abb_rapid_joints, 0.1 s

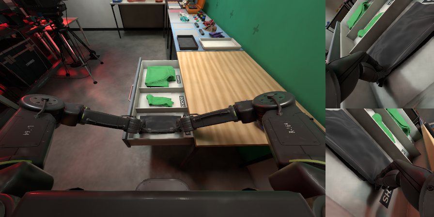R joints 79 32 -124 106 32 -55 99, 454 -101 30, -15 -2 -99, 98 9 -15, 0, tips 12 39 105, 19 43 106, 3 40 106, -11 39 103, -24 40 92. L joints 78 37 -123 109 30 -55 99, 446 125 31, -15 1 -99, -99 7 15, 0, tips 13 -36 104, 19 -44 106, 3 -39 106, -10 -39 103, -24 -40 92. Torso joints 634. Base. Head 0 52. Camera 129 0 667, 61 0 -79, 0 -100 0
T_ROB_R: MoveAbsJ [78.7,31.6,-123.9,105.7,31.9,-55.4,98.9], vmax, fine, tool0;
T_ROB_R: g_MoveTo 0.0;
T_ROB_R: Set_thumb [12.2,39.0,104.6];
T_ROB_R: Set_index [18.6,42.9,105.8];
T_ROB_R: Set_middle [3.5,39.7,106.2];
T_ROB_R: Set_ring [-10.7,38.9,102.6];
T_ROB_R: Set_little [-23.6,40.2,91.6];
T_ROB_L: MoveAbsJ [77.9,36.5,-123.5,108.6,29.6,-55.4,98.7], vmax, fine, tool0;
T_ROB_L: g_MoveTo 0.0;
T_ROB_L: Set_thumb [12.7,-35.8,103.9];
T_ROB_L: Set_index [18.9,-43.6,106.0];
T_ROB_L: Set_middle [2.9,-39.2,106.0];
T_ROB_L: Set_ring [-10.3,-38.9,102.5];
T_ROB_L: Set_little [-23.5,-40.4,92.0];
Set_torso [633.9];
Set_base [0.0,0.0,0.0];
Set_head [0.1,51.9];

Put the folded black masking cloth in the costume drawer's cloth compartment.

T_ROB_R: MoveAbsJ [78.8,31.6,-123.9,105.7,31.9,-55.5,98.9], vmax, fine, tool0;
T_ROB_R: g_MoveTo 2.1;
T_ROB_R: Set_thumb [13.2,29.1,103.6];
T_ROB_R: Set_index [18.1,52.1,104.8];
T_ROB_R: Set_middle [3.4,55.3,105.7];
T_ROB_R: Set_ring [-12.3,57.8,104.1];
T_ROB_R: Set_little [-24.3,59.1,92.2];
T_ROB_L: g_MoveTo 6.9;
T_ROB_L: Set_thumb [13.2,-25.4,103.8];
T_ROB_L: Set_index [18.5,-54.7,105.5];
T_ROB_L: Set_middle [2.9,-55.9,106.9];
T_ROB_L: Set_ring [-11.4,-57.8,103.1];
T_ROB_L: Set_little [-24.6,-58.3,92.6];
Set_base [0.2,-0.2,0.0];
